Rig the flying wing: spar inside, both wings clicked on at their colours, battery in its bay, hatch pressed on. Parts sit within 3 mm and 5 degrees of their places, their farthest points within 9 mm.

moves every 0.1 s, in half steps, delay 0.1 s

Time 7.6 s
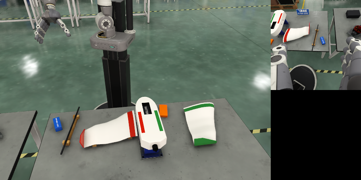C536 R372624555517567428401510487152t500408676i530590678m500590678r470590678e443530631

hold
B500500504
B500500515
B500500530
R502500498 B500500544
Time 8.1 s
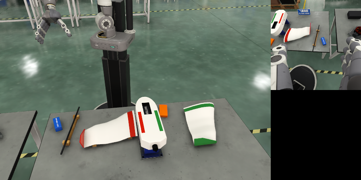C536 R376624552520567429402510482152t500408676i530590678m500590678r470590678e444530631

B500500555
B500500563
R502500500 B500500568
B500500571
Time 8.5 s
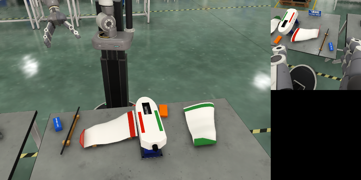C536 R392624542531567433406510467152t500408676i530590678m500590678r470590678e446530631

B500500570
B500500566
B500500558
B500500548
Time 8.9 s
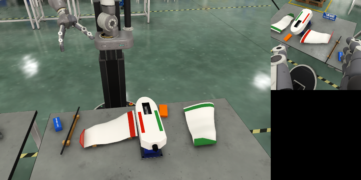C536 R418624532546567442416510446152t500408676i530590678m500590678r470590678e449530631

B500500536
B500500522
R497500501 B501500508
B508500501
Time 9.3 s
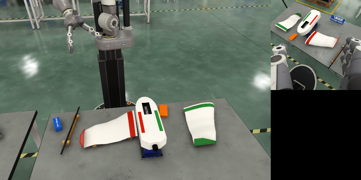C536 R426624530550567445421510440152t500408676i530590678m500590678r470590678e450530632

R498500499 B519500499
B532500500
B543500501
B552500501
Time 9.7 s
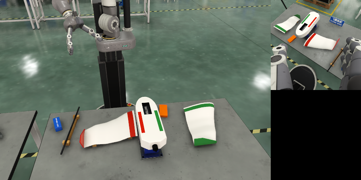C536 R429624518550567445421510440152t500408676i530590678m500590678r470590678e453530619

B557500501
B561500501
B561500501
B560500502
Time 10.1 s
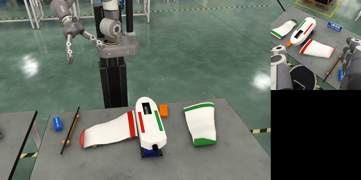C536 R435624492550567446421510440152t500408676i530590678m500590678r470590678e459530593

B555500502
B547500501
B536500501
B525500501
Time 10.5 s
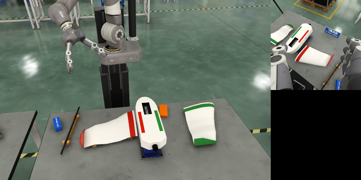C536 R441624470550567446421510439152t500408676i530590678m500590678r470590678e464530572

B513500500
hold
hold
hold
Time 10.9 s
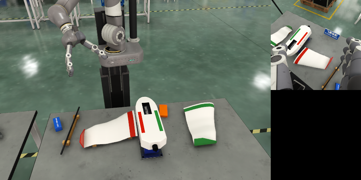C536 R441624468551567446421510439152t500408676i530590678m500590678r470590678e465530569

hold
R498502499t500501500i500499500m500499500r500499500
R486514502501502503500t500509500i500491500m500491500r500491500
R472530501503506506500t500512500i500488500m500488500r500488500
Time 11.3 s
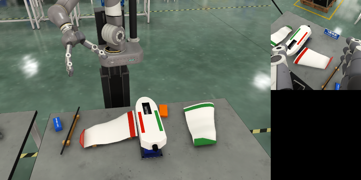C536 R440625468549568446421509440152t500410676i530587679m500587679r470587679e464530569

R463552494506514510500t500511499i500489499m500489499r500489499
R455574486508520515500t500508499i500490499m500490499r500490499
R456586481504522518500t500507500i500489500m500489500r500489500
R457590478503524515500t500506500i500488500m500488500r500488500
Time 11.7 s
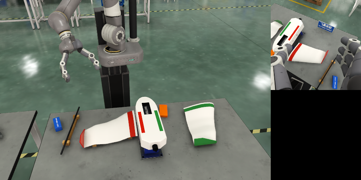C536 R430640465536574443413504450126t500423676i530572678m500572678r470572678e459530563

R461592475502524513500t500507500i500488500m500488500r500488500
R464594470502522510500t500507499i500488500m500488500r500488500
R465596468503522506500t500508499i500488500m500488500r500488500
R467596467506522505500t500509500i500488500m500488500r500488500
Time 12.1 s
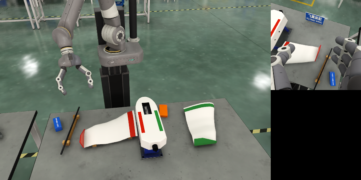C536 R423658460523577441407500463106t500430676i530559678m500559678r470559678e451531554

R470596466507520508500t500510500i500488500m500488500r500488500
R471594465511520510500t500511500i500488500m500488500r500488500
R472592463517522511500t500511500i500488500m500488500r500488500
R477592461522522514500t500511500i500488500m500488500r500488500e470542419
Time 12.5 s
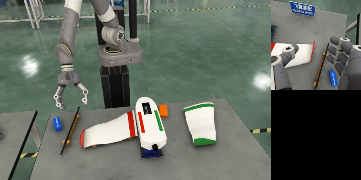C536 R415682451508584446402497480077t500442676i530543678m500543678r470543678e437540532

R481586463525520517500t500510500i500488500m500488500r500488500e482544421
R482576466524518519500t500512500i500488500m500488500r500488500e506544420
R487554473519514516500t500512500i500488500m500488500r500488500e533536427
R494536481513510514500t500512500i500489500m500489500r500489500e554526436
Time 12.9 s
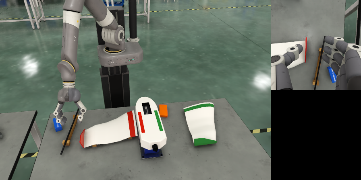C536 R411700445492592461401488491050t500455676i530528678m500528678r470528678e437550515

R495526484510508512500t500512500i500495500m500495500r500495500e567524440
R494526486511508510500t500512500i500496500m500496500r500496500e576530440
R495530484512508511500t500513500e585538440
R494532486513508514500t500513500e595548439
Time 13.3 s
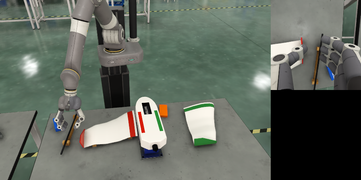C536 R409706442484594470402481495030t500468676i530522678m500522678r470522678e453556502

R494532486513510514500t500505498i500496499m500496499r500496499e601556440
R496532487513510514500t500502500i500499500m500499500r500499500e600564446
R494538486516510517500t500505498i500498499m500498499r500498499e606582447
R490546484518512521500t500512496i500495498m500495498r500495498e615606447
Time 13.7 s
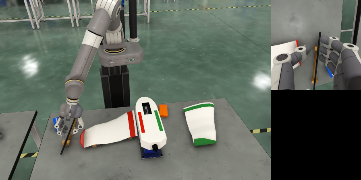C536 R408713439474594480404473499022t500474675i530519678m500519678r470519678e469566492

R489550483519512524500t500500501i500501500m500501500r500501500e610620453
R488552485519512524500t500503499i500498500m500498500r500498500e594628463
R485550490516510522500t500496502i500503501m500503501r500503501e568620472
R483544498511508517500e539592482
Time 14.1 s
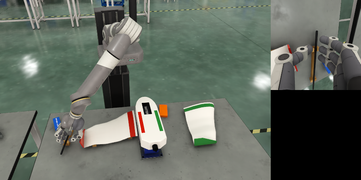C536 R404725436456590498410456502015t500479674i530518677m500518677r470518677e495597481

R485532503506504510500i500503501m500503501r500503501e516554490
Rt500499501
hold
R500500500
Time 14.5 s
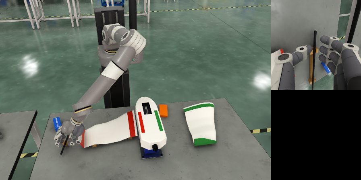C536 R402729436452588502413452503020t500477676i530520678m500520678r470520678e497604479

hold
hold
R493512501
R487526500
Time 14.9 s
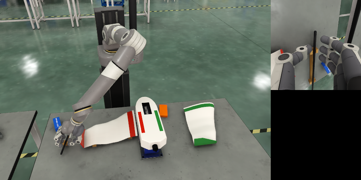C536 R401730436452588501413452503020t500477676i530520678m500520678r470520678e496605479

R479540501
R476544499
R478540500
R484532501
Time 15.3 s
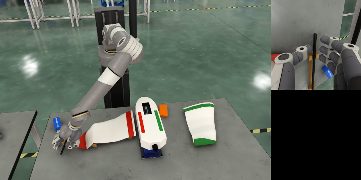C536 R397739436452588502412452503020t500477676i530520678m500520678r470520678e491612476

R487524502
R489518499
R493510501
R497504501
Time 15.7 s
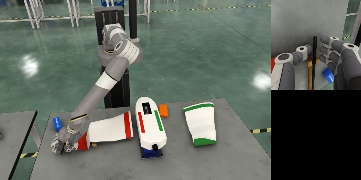C536 R394743437452588502412452503020t500477676i530520678m500520678r470520678e488615475

hold
Rt500504500i500496500m500496500r500496500
Rt500505500i500495500m500495500r500495500
Rt500505500i500495500m500495500r500495500
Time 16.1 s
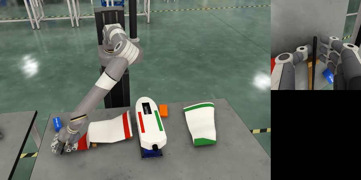C536 R394743436452588501412452503015t500480676i530518678m500518678r470518678e488615475

Rt500505500i500495500m500495500r500495500
Rt500505500i500495500m500495500r500495500
Rt500505500i500495500m500495500r500495500
Rt500501500i500499500m500499500r500499500
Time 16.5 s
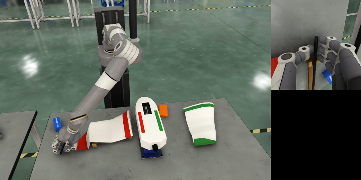C536 R394743436452588501412452503007t500483677i530514679m500513679r470513679e488615475

Rt500511495i500495497m500495497r500495497
Rt500520490i500490495m500490495r500490495
Rt500527485i500486493m500486493r500486493
Rt500526486i500486494m500486494r500486494
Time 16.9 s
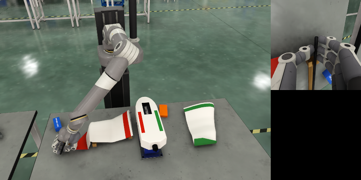C536 R394743436452588501412452503004t500485675i530513678m500513678r470512678e488615475

hold
hold
R500478500
R506456501
R529438504501494498500
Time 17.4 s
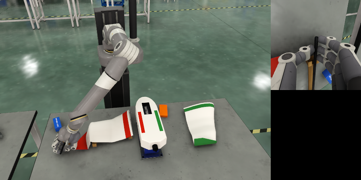C536 R394740436452588501412452503004t500485675i530513678m500512678r470512678e489611476

R554430508502486496500
R576434510501482494500
R588444512501478494500
R594452515501476494500
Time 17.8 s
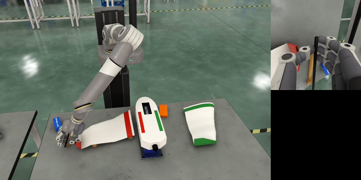C536 R408726438455589496411455493004t500485675i530513678m500512678r470512678e496592484

R598456515501478494500
R598458515501478494500
R600462516501476494500
R600464516501478494500
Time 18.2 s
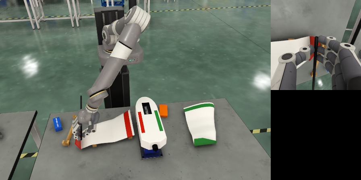C536 R427717441460591489412458479004t500485675i530513678m500512678r470512678e503580493

R601466514500478496500
R601468514499478497500
R601470514497478496500
R601470514497478496500
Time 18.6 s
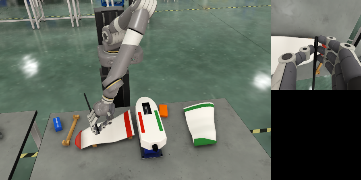C536 R453708444466592480416461462004t500485675i530513678m500512678r470512678e513566510

R601470514499478497500
R603472515499478497500
R603474515496478498500
R602474512496478498500
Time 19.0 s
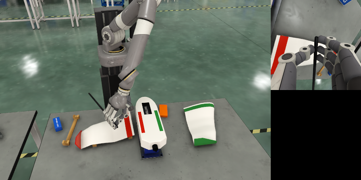C536 R473703447472592474422462450004t500485675i530513678m500512678r470512678e518562521

R604474513496478498500
R605478514496478500500
R603478515496478500500
R604478513496480500500
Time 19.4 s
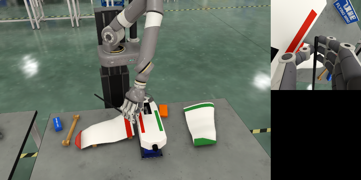C536 R496697450477591466432460439004t500485675i530513677m500512678r470512678e525559537

R604478513495480502500
R605482514495478502500
R605484514495478502500
R604484513495480502500
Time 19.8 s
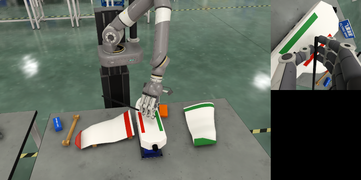C536 R523692454484589458444457429004t500485675i530513678m500512678r470512678e533561554

R604484513495480502500
R605486514494480503500
R606486512492480503500
R606488512492480503500
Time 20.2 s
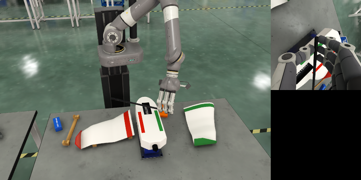C536 R544689456488587453455453424004t500485675i530513678m500512678r470512678e538564563

R605490514492480503500
R605492514492482503500
R606494512494482503500
R606496512493482505500
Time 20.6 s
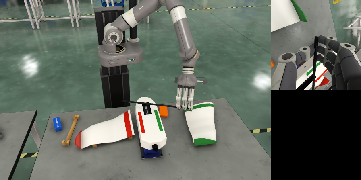C536 R571686459494584446469447421004t500485675i530513678m500512678r470512678e545574573

R606500512491482504500
R605502514491482504500
R605506514491482504500
R606510512491482504500
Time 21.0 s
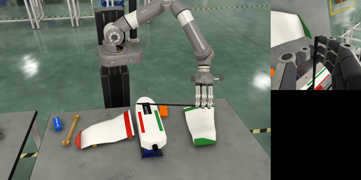C536 R595686462498580440482441421004t500485675i530513678m500512678r470512678e551585578

R605516510491482504500
R603524511491482504500
R598536510491482504500
R589554510491484504500
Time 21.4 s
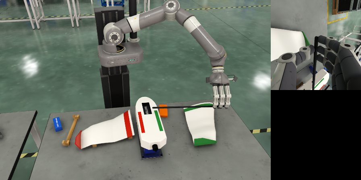C536 R618691465503576435495435424004t500485675i530513678m500512678r470512678e557601577

R573570506491484504500
R541584503491486504500
R509586500492488503500
R481556497
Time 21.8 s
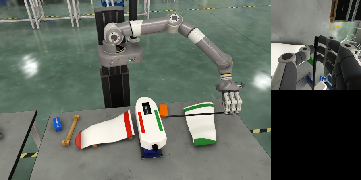C536 R631707466506572431506430429004t500485675i530513678m500512678r470512678e560619575

R466522496498496499500
R474504498500498500500
hold
hold
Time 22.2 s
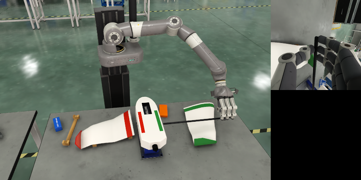C536 R627712466509571430508429430004t500485675i530513678m500512678r470512678e560618577

hold
hold
hold
R496500500
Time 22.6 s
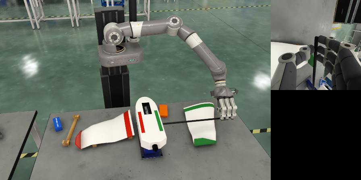C536 R627712465508571430508429430004t500485675i530513678m500512678r470512678e560618577

R491498500
R488496501
R489496499
R489498499
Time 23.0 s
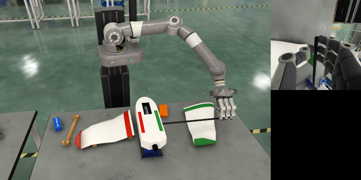C536 R625712465508571430508429430004t500485675i530513678m500512678r470512678e559617578

R489498499
R489498499
R489500499
hold
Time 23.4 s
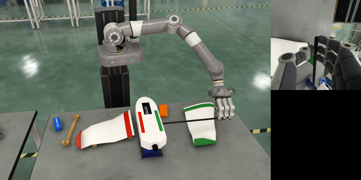C536 R623712465508571430508429430004t500485675i530513678m500512678r470512678e559615579

hold
R480500499
R459500497
R438498493
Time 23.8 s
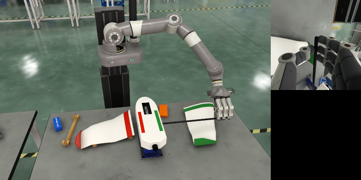C536 R621712465508571430508429430004t500485675i530513678m500512678r470512678e559615579

R426498491
R417500491
R417502491
R417502491
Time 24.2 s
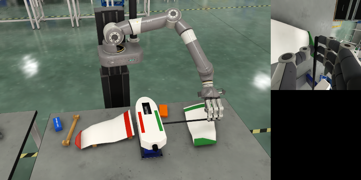C536 R605712463509571430508429430004t500485675i530513678m500512678r470512678e557607581

R417500491
R417500491
R417500491501502503500
R417500491
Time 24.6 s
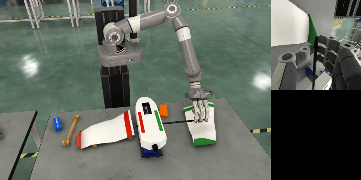C536 R587712461509571430508429430004t500485675i530513678m500512678r470512678e555599580

R418500489
R417502491
R421500491
R438500493
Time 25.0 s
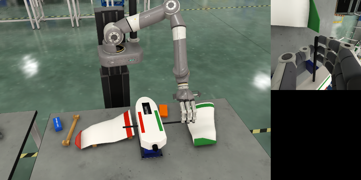C536 R568712459508571430508429430004t500485675i530512677m500512678r470512678e554592575

R457500496
R479500498
hold
R498500499
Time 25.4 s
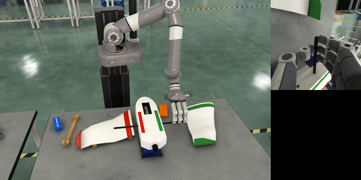C536 R558712458508571430509429430004t500485675i530512677m500512678r470512678e553588571

hold
R500500500500498500500t500519491i500490496m500489496r500489496
Rt500507498i500496499m500496499r500496499
Rt500499500i500501500m500501500r500501500
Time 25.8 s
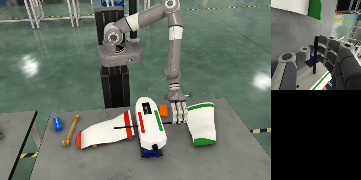C536 R558712458508571430509430430004t500485675i530513678m500513678r470513678e552588571

Rt500498500i500502500m500502500r500502500
Rt500497499i500503499m500503499r500503499
Rt500496500i500504500m500504500r500504500
Rt500491500i500508500m500508500r500508500
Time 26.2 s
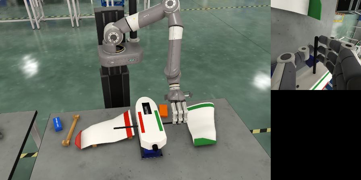C536 R558712458508571430509430430011t500482675i530516677m500516677r470516678e552588571

Rt500493500
Rt500495500m500505500r500505500
Rr500503500
Ri500501500
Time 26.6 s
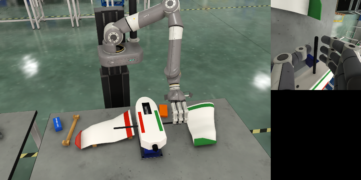C536 R558712458508571430509430430024t500475676i530523678m500522678r470522678e552588571

Rm500501500
R497498501
hold
hold
R500500500
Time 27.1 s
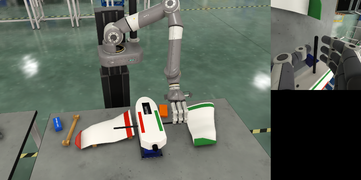C536 R558712458508571430509430430026t500475676i530523678m500524678r470524678e552588571

hold
R499498502
R497486514
R499470529500502500500t500495500i500505500m500504500r500504500
R504458545504506493500t500487500i500513500m500513500r500513500
R512456551509510487500t500479500i500521500m500520500r500520500
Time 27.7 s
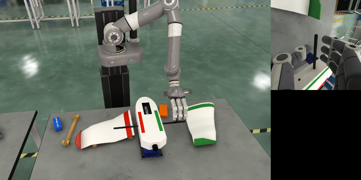C536 R558706464509572431506430429034t500470676i530528678m500528678r470528678e549582576

R519468541514514482500t500474500i500525500m500525500r500525500
R525486529518516478500t500473500i500526500m500526500r500526500
R530496520519520476500
R529500517519520476500
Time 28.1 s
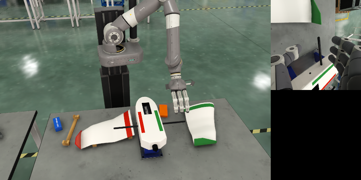C536 R564702472512578438486440421091t500442676i530557678m500557678r470557678e542570573

R530502520519520476500
R531504518519522476500
R529506517519522476500
R529506517518522478500
